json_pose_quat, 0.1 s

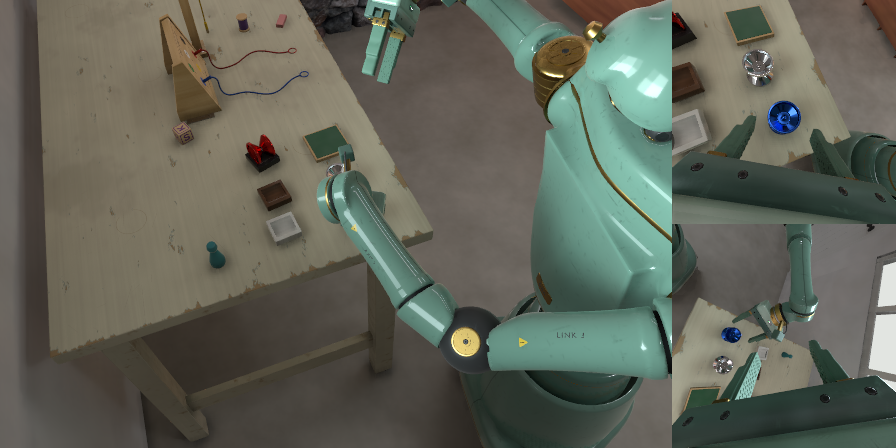R 408 -280 354, 42 58 -70, 44 54 72, 68. L 458 -221 82, -20 -53 -82, -93 37 -1, 76. Camera 575 435 926, -6 -59 -80, -98 18 -6
{"right": {"position": [0.408, -0.280, 0.354], "rotation": [0.114, 0.304, 0.870, 0.372], "gripper": 0.068}, "left": {"position": [0.458, -0.221, 0.082], "rotation": [0.242, 0.537, -0.790, 0.171], "gripper": 0.076}}

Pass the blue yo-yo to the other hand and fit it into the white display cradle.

{"left": {"position": [0.453, -0.232, 0.067]}}
